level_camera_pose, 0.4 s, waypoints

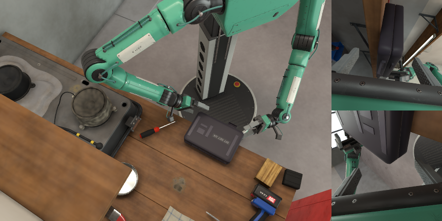R 77 1255 572, 78 63 -7, -60 77 21, 110. L 295 1300 463, -91 1 -40, -1 -100 1, 110. Camera 1321, -6 91 41, 100 7 0
R519814393578563493440577521110 L574825366409501460499400501110

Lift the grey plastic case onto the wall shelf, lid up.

R524821395582541460466591523110 L570825364408501460499400501110
